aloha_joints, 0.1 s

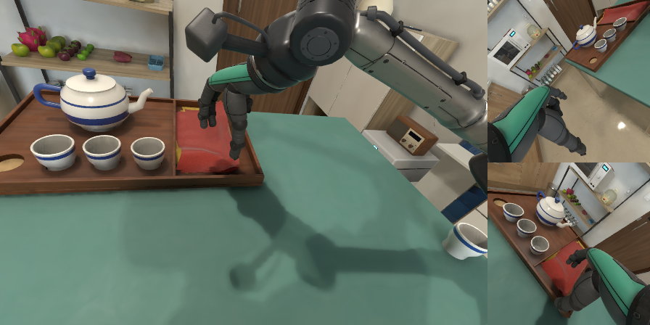R joints 115 67 -70 128 73 -84 53, 533 -186 113, 1 1 -100, 99 11 1, 73, tips 14 3 124, 24 91 126, 7 91 125, -10 41 65, -22 39 59. L joints 48 72 14 107 92 -95 -10, 510 391 152, 1 -1 -100, -86 50 -1, 69, tips 15 11 123, 15 -103 124, 6 -44 75, -10 -40 66, -21 -39 59. Torso joints 67. Base. Head -29 20. Camera 256 -45 325, 62 -45 -64, -44 -88 19
[0.841, 1.256, 0.238, 1.876, 1.602, -1.662, -0.172, 0.72, 0.015, 0.011, 0.123, 0.015, -0.103, 0.124, 0.006, -0.044, 0.075, -0.010, -0.040, 0.066, -0.021, -0.039, 0.059, 2.002, 1.168, -1.218, 2.227, 1.282, -1.468, 0.933, 0.76, 0.014, 0.003, 0.124, 0.024, 0.091, 0.126, 0.007, 0.091, 0.125, -0.010, 0.041, 0.065, -0.022, 0.039, 0.059, 0.067, 0.000, 0.000, 0.000, -0.499, 0.352]

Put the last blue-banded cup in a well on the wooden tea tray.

[0.842, 1.257, 0.238, 1.876, 1.601, -1.662, -0.172, 0.72, 0.015, 0.011, 0.124, 0.015, -0.104, 0.124, 0.006, -0.044, 0.075, -0.010, -0.040, 0.066, -0.021, -0.039, 0.059, 1.959, 1.447, -1.150, 2.300, 1.454, -1.355, 0.660, 0.76, 0.014, 0.003, 0.124, 0.024, 0.091, 0.126, 0.007, 0.091, 0.125, -0.010, 0.040, 0.066, -0.022, 0.039, 0.059, 0.067, 0.000, 0.000, 0.000, -0.497, 0.352]
